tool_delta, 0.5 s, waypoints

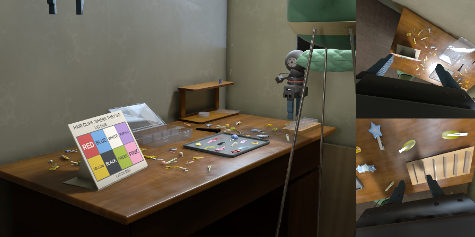R 453 377 1872, 0 100 0, 65 0 76, 56. L -327 -20 1470, 0 100 0, 46 0 89, 110. Base. Camera 450, 0 20 98, 100 0 0

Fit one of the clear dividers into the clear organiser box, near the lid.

R501500513501501500460 L500500500500500500500 B500500500
